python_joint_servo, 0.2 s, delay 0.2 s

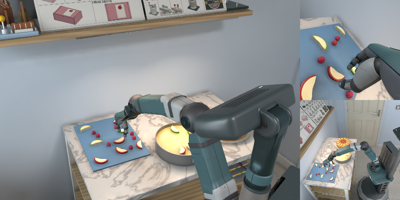R joints 12 24 91 28 -2, 675 -112 68, 1 -2 -100, 98 -17 1, 19, tips 15 23 125, 15 70 126, 6 43 74. Torso joints 470. Base. Camera -200 635 894, 59 -63 -50, -72 -69 1
arm.servo_j([0.202, 0.416, 1.584, 0.486, -0.035])
arm.gripper.move(0.019)
arm.move_thumb(0.015, 0.023, 0.125)
arm.move_index(0.015, 0.070, 0.126)
arm.move_middle(0.006, 0.043, 0.074)
torso.move(0.470)
base.move(0.000, 0.000, 0.000)

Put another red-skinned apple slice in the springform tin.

arm.servo_j([0.185, 0.431, 1.574, 0.477, -0.070])
arm.move_middle(0.007, 0.043, 0.074)
